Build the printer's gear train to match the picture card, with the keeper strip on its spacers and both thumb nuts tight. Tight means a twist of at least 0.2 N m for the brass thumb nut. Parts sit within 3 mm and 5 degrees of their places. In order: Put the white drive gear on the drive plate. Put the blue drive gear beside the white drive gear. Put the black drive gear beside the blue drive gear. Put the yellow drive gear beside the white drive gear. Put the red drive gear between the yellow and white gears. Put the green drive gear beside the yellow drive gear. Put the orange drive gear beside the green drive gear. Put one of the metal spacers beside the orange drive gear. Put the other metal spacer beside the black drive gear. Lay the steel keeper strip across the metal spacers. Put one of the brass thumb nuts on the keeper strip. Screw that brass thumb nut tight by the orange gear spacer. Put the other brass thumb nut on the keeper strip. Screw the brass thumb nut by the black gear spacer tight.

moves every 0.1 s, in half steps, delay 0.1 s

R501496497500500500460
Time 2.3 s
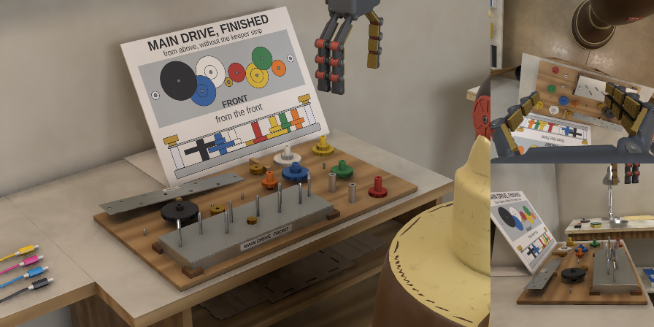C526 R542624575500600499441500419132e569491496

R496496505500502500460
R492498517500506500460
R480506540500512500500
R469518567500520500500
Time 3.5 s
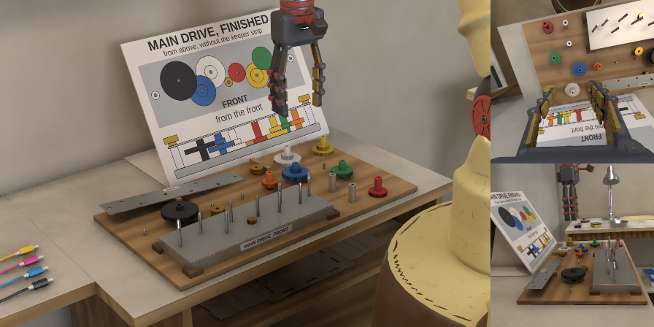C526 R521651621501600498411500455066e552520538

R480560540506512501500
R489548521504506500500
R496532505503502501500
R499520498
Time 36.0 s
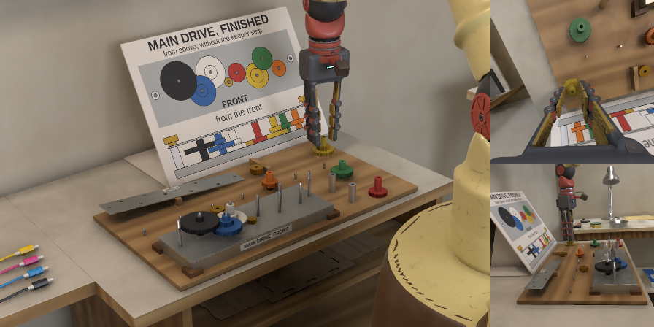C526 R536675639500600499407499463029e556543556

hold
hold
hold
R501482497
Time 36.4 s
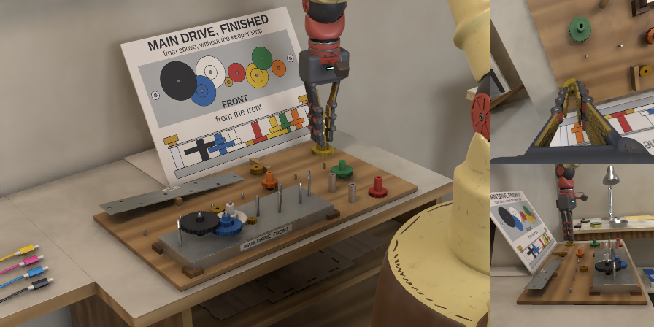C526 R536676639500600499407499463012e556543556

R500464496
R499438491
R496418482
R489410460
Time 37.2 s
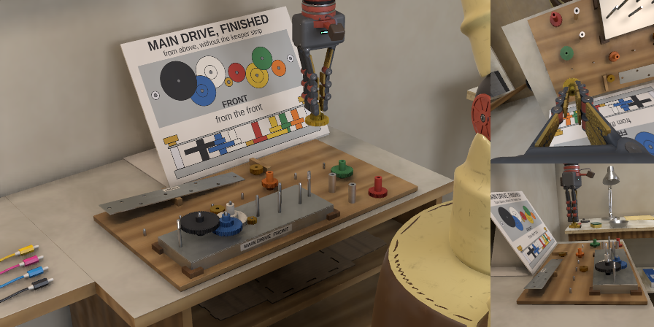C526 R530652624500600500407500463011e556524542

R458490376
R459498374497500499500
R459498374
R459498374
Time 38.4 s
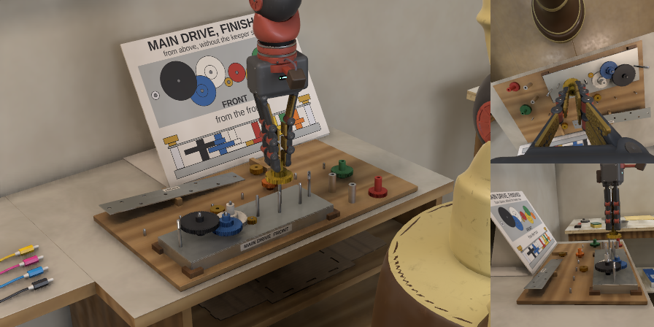C526 R510654564501600499407500463011e549504508

R502516499
hold
hold
hold
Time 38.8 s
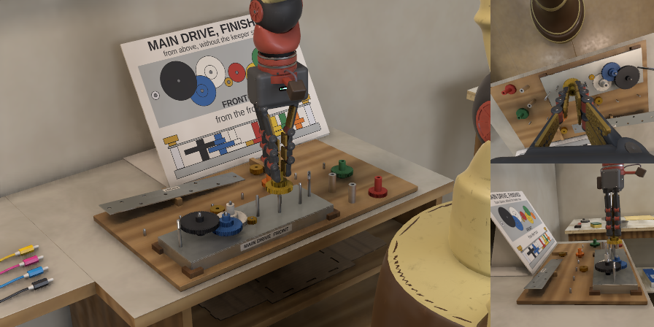C526 R510657564500600499407500463011e547506510

hold
R502498499
hold
R503498501
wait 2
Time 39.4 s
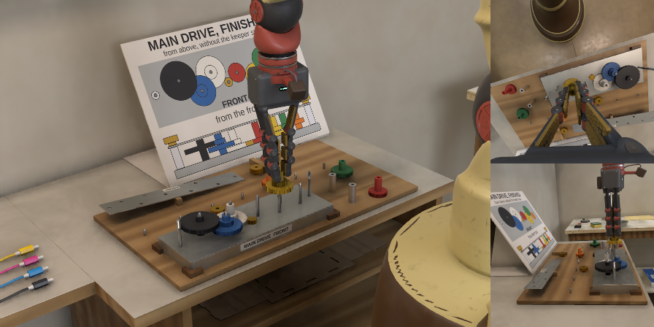C526 R510658564500600499407500463011e547506510

hold
R499500498
R498502497
R499506498
R501508497
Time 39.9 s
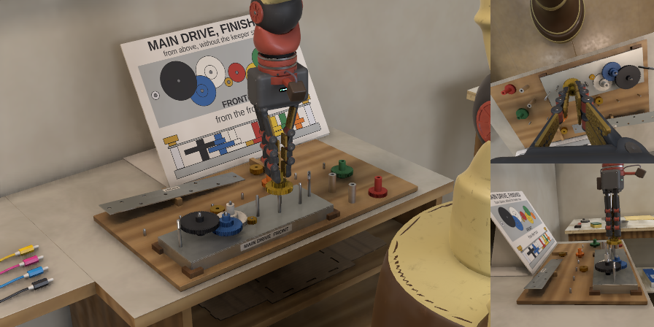C526 R510658564500600499407500463011e547506510

R502508499
R502506499
R502502499
hold
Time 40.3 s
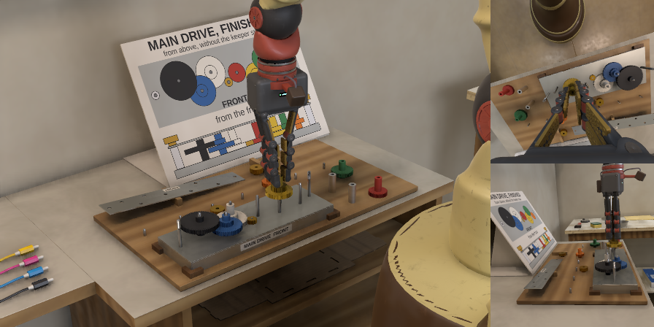C526 R510660564500600499407500463011e546507511

hold
R501506497
R501518497
R502528499
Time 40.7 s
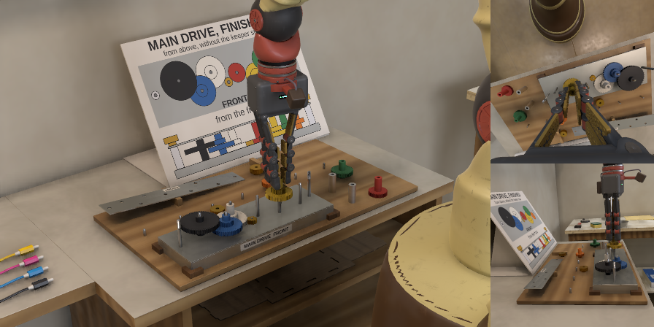C526 R510662564500600499407500463011e546508512

R502530499
R502526499
R502520499
R502512499
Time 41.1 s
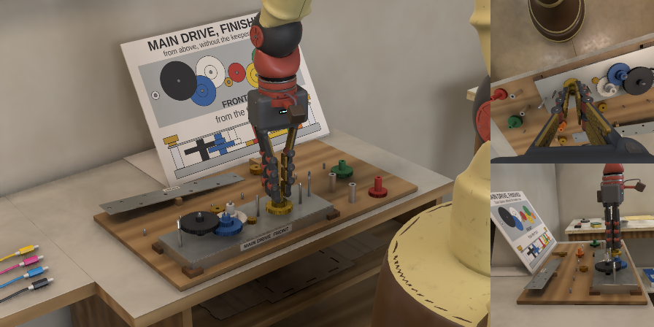C526 R510668564500600499407500463011e544511515

R501504497
R501500497
hold
hold
R502500499500500500510
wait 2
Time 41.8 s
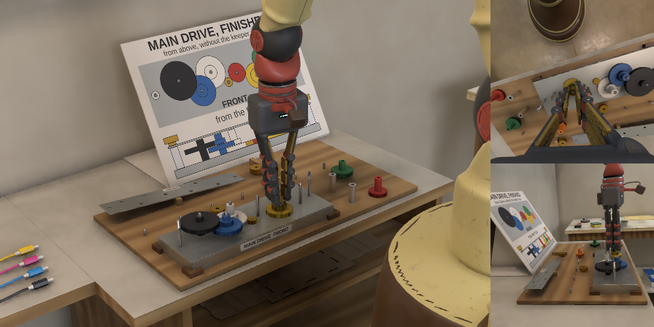C526 R510669564500600499407500463011e543513516

hold
hold
hold
R501490497
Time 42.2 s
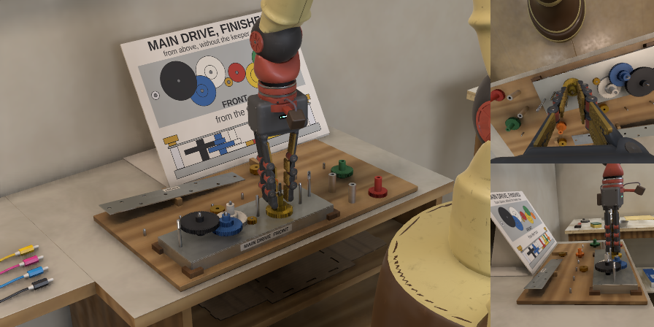C526 R510670564500600499407500463021e543513516

R501478497
R501462497500500500510
R503446498
R511446503500498500500
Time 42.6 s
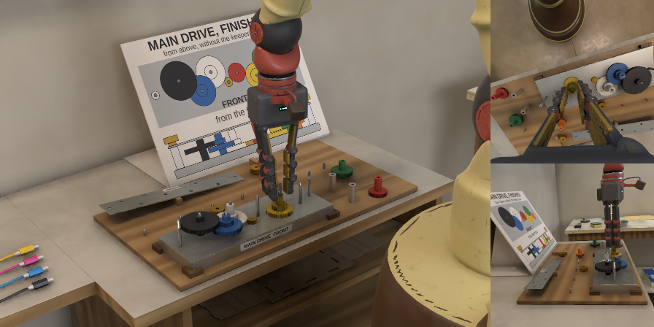C526 R510665564500600499407500463021e544511514

R522456510500494500500
R542474521500488500500
R564486535500480500500
R585496546500474500500
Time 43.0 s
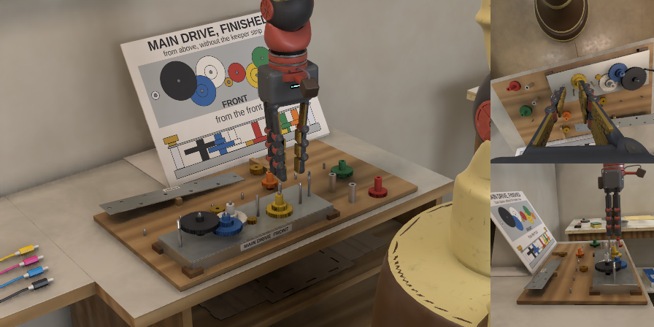C526 R516657567500600500410500457031e550506511

R600498551500470500500
R605498555502468499500
R608496555501468497500
R601498552501470497500
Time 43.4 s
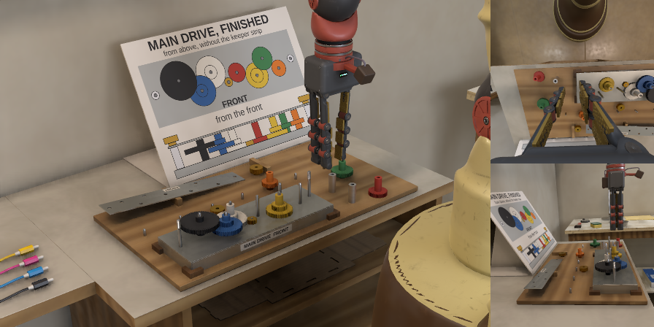C526 R536657578499600499421499438032e559506516

R589498548502474499500
R573508537502478499500
R555520527502482496500
R534532517502488496500
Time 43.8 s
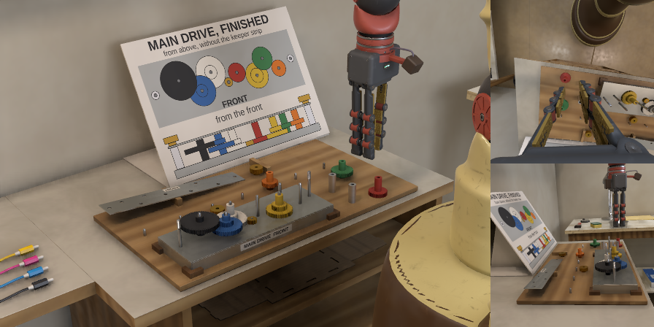C526 R554659588499600499434498425032e567508522

R517534508
R506528501
R502518499
R501510497
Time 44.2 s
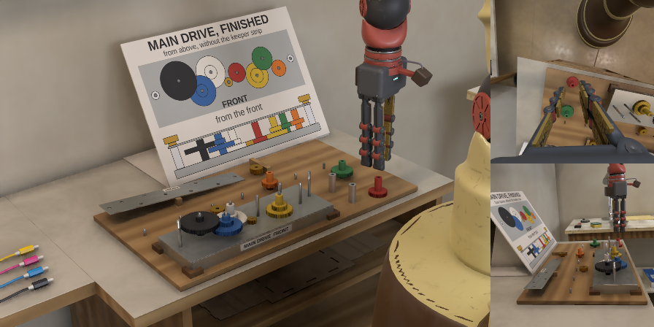C526 R557666590500600499436499423032e568512527

R501502497
hold
hold
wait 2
R500496496
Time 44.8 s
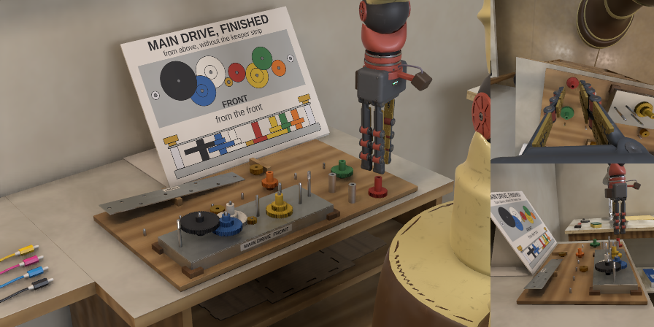C526 R557667590500600499436500423032e568513528

hold
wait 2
R501504497
R501514497
R501524497
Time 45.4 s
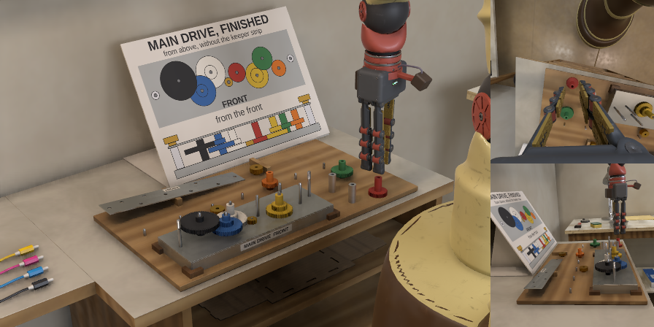C526 R557667590500600500436500423032e568513528

R502526499
R501524497
R501518497501500502469
R501512497
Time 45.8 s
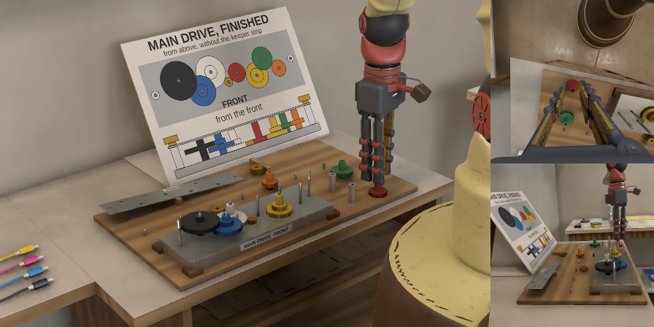C526 R557673590500600499436500423032e567517531

R501506497
R501502497
R501498497
hold
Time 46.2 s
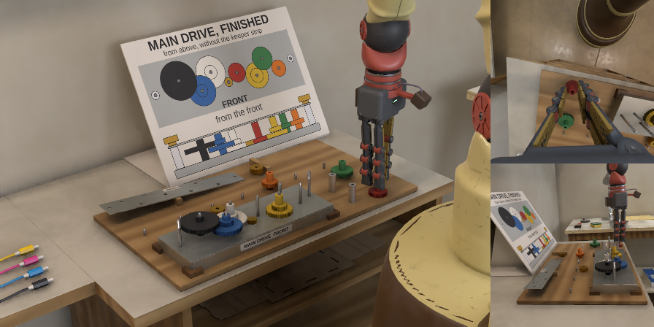C526 R557675590500600499436499423021e567518533

hold
hold
R501482497
R501464497
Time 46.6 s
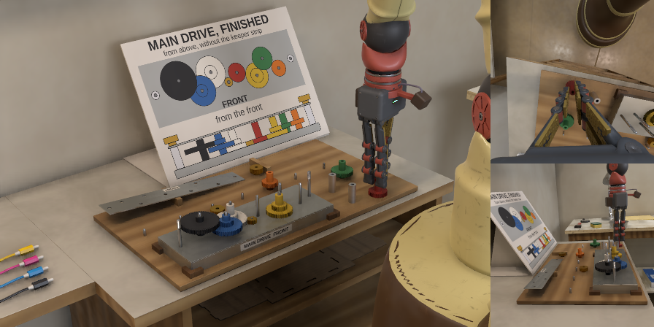C526 R557675590500600499436499423012e567518533

R499436498
R496418493
R479410485
R456418475
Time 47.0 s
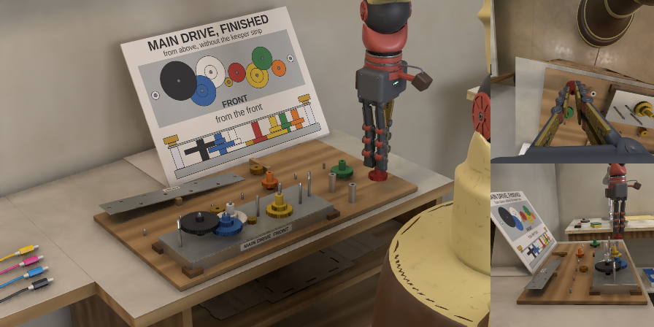C526 R557664589500600500436500423011e568511526

R426438461
R403458450
R389480442
R382492439
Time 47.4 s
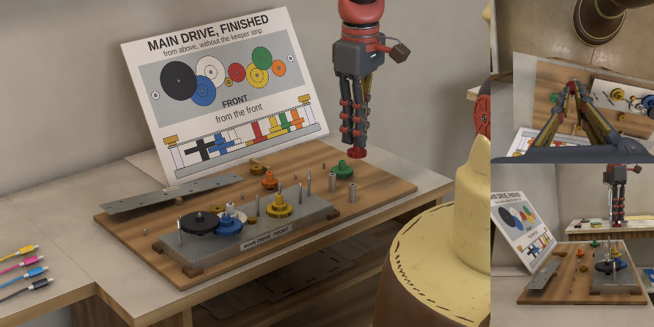C526 R543651583500600500436500423011e563504515

R381498438
R384498438
R390498441
R402498448
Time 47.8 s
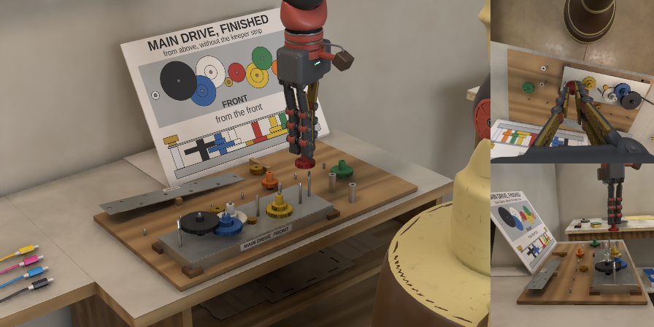C526 R519651571501600500436501423011e553503509

R422502459
R446508470
R471520483
R489530493498500501500
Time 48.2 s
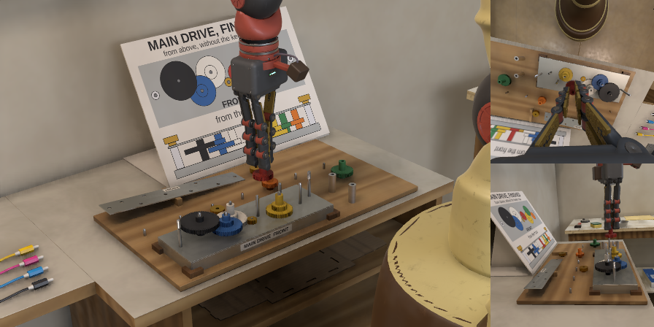C526 R502651562501600500436501423011e546504506

R499528498
R500516500
R502506499
hold
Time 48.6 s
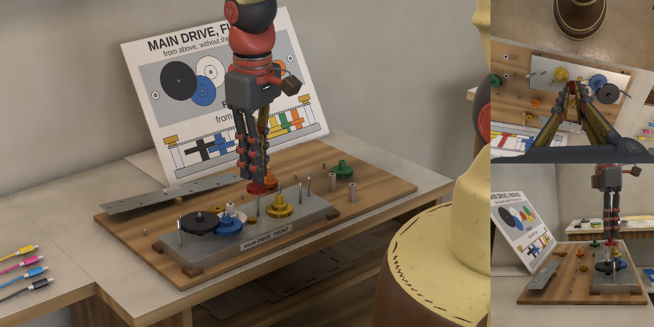C526 R500657562501600499436500423011e543507509

hold
hold
hold
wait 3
R503496501
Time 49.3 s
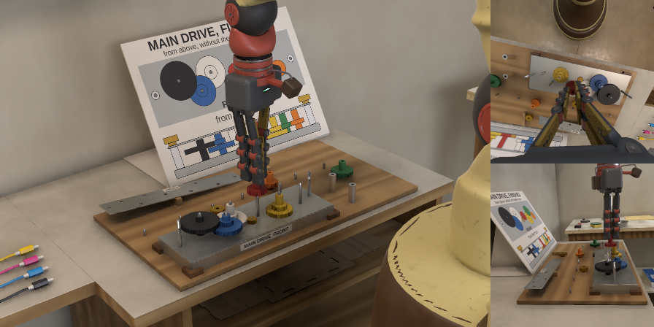C526 R500658561500600499436500423011e543507509

hold
hold
hold
R501500497
R501504497
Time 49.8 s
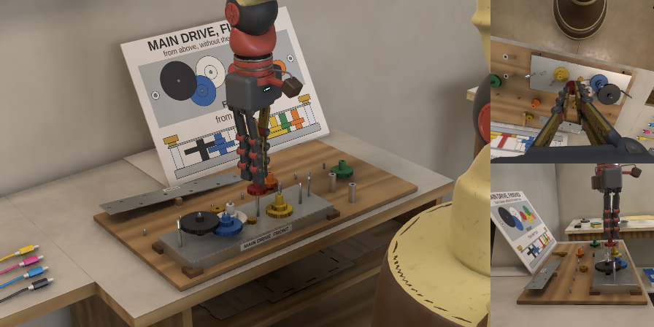C526 R500657562500600499436500423011e543507509

R501508497
R502508499
R502508499
R502506499
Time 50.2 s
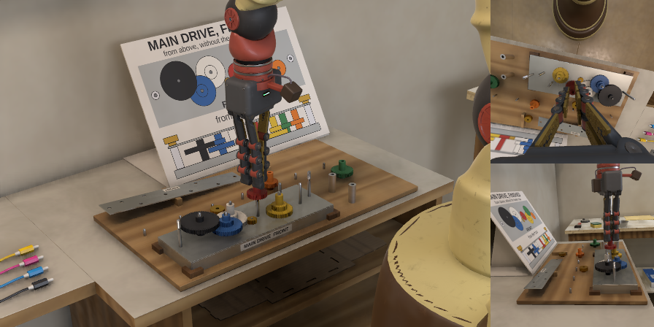C526 R500660562501600499436500423011e542508510

hold
hold
hold
R502508499
R502518499
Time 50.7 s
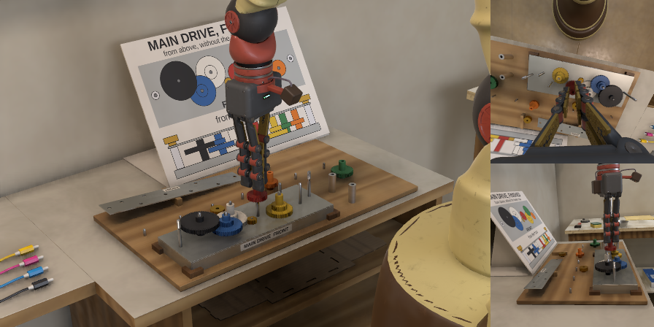C526 R500661562500600499436500423011e542509510

R502528499
R502530499
R502526499
R502520499
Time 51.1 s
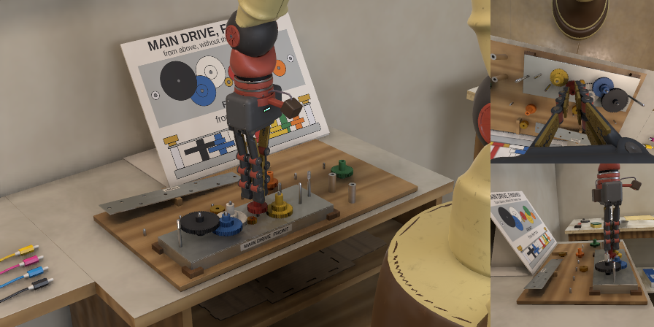C526 R500667562501600499436500423011e539512513

R502512499
R502506499
hold
hold
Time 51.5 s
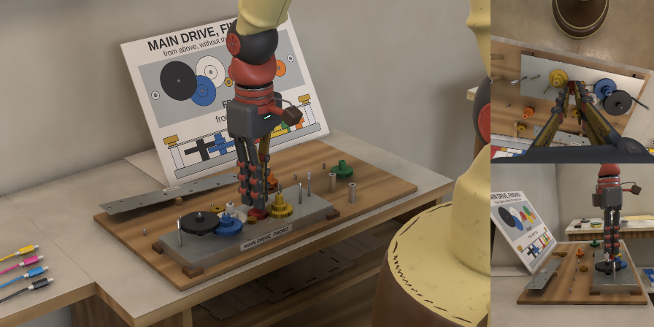C526 R500669562500600499436500423011e538514515

R502500499500500500510
hold
hold
hold
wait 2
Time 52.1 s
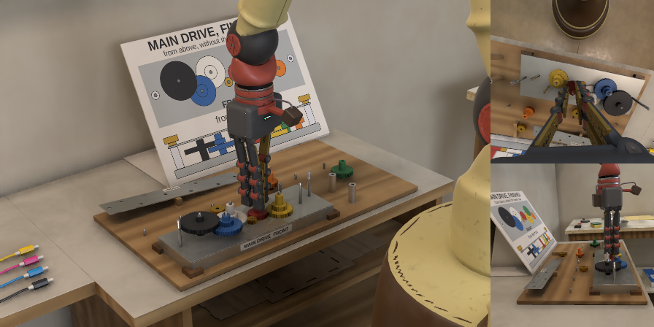C526 R500670562500600499436500423017e538514515

R501488497
R501476497
R503460501500500500510
R507446503
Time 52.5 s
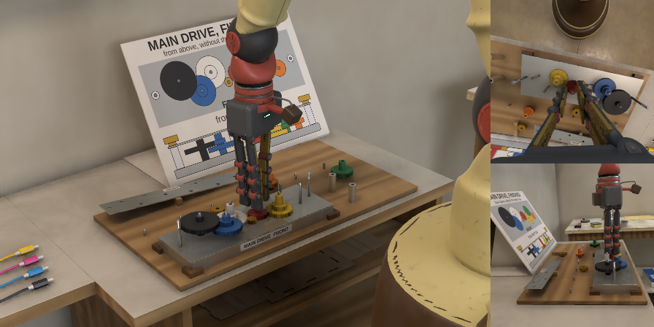C526 R500668562500600499436500423021e539513514

R517444515500506500500
R533458534500512500500
R553476554500518500500
R568488575500524500500
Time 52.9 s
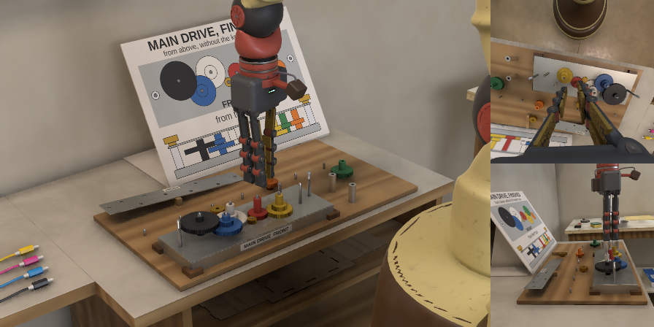C526 R504658565500600500433500426025e544508511

R578496588500530500500
R583498592500532500500
R585498591501532497500
R585496591502530499500
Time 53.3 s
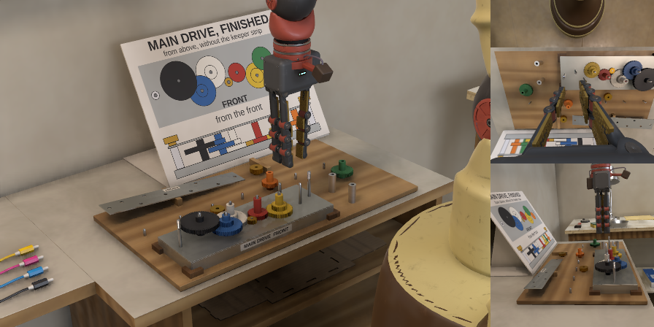C526 R519657582499600499420499440031e551510520

R580498587502528499500
R573498579502528499500
R559506565502524496500
R545518550503518498500
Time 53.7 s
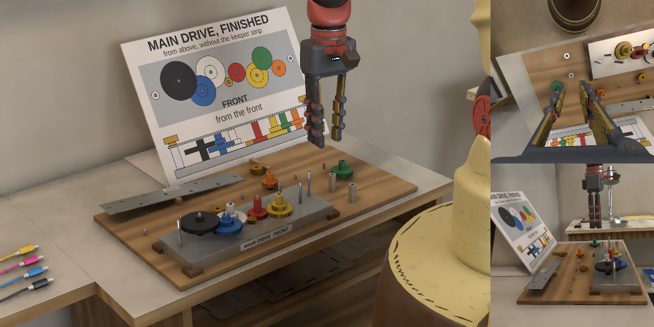C526 R535658601499600498409498458031e559514530

R531530530502512499500
R516534514
R505530504
R501520497
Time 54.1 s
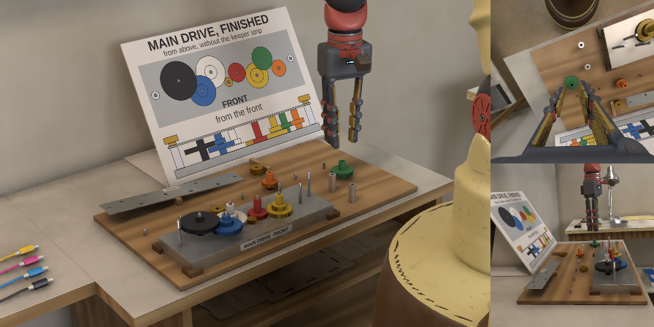C526 R542664609499600498406499467031e561520536

R501508497
hold
hold
hold
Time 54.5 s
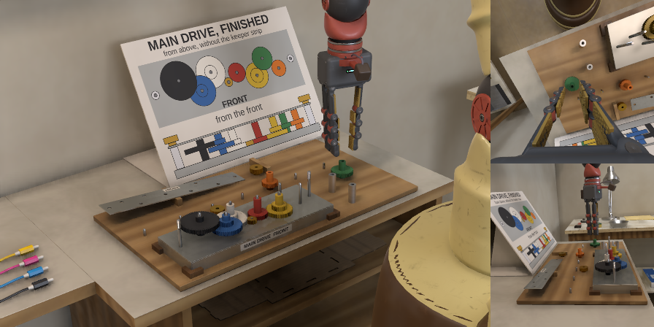C526 R542667609500600499406499467031e561521538

hold
hold
R500496496
hold
R500496496
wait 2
R501506497
R501514497
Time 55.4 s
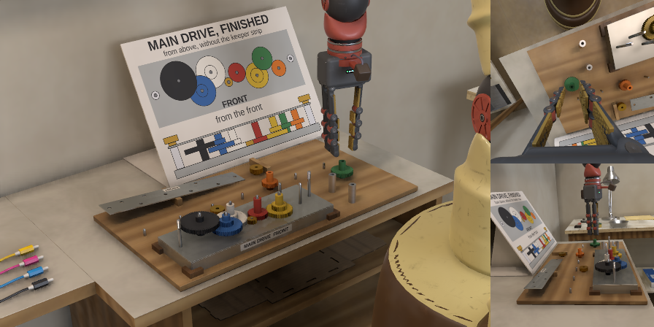C526 R542667609500600499406500467031e560521538

R502524499
R500526500
R501524497
R501518497502500499469
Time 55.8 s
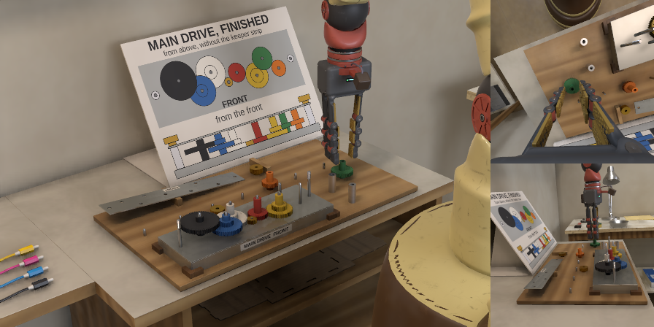C526 R542672609500600499406499467031e560524540

R501512497
R501506497
hold
hold
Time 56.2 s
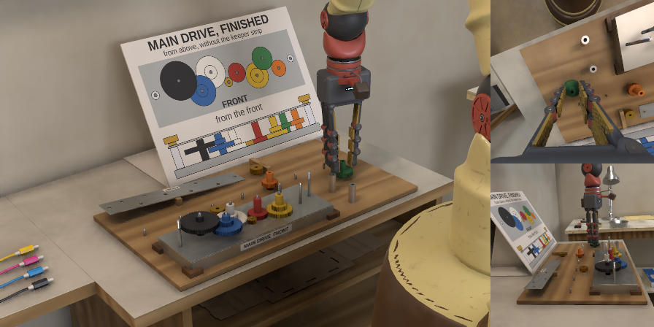C526 R542675609500600499406500467026e559526541

hold
hold
R499484498
R501470497
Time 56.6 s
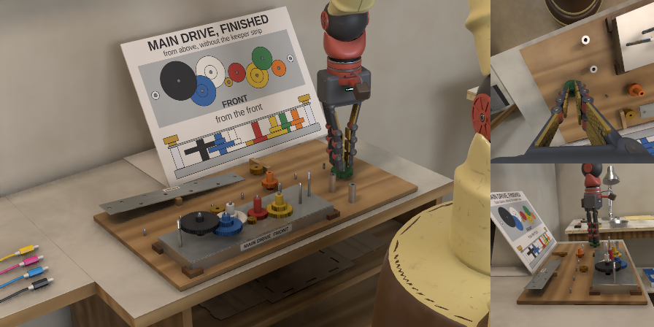C526 R542676609500600499406500467012e559526541

R501446497
R499428494500502500500
R490414487500510500500
R480418472498520501500
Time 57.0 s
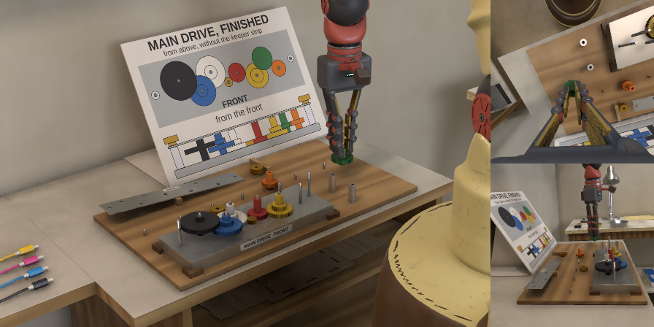C526 R542666609500600500405500467011e560521537

R464432454498534501500
R447450438499548498500
R434470424499560498500
R427484416498568501500
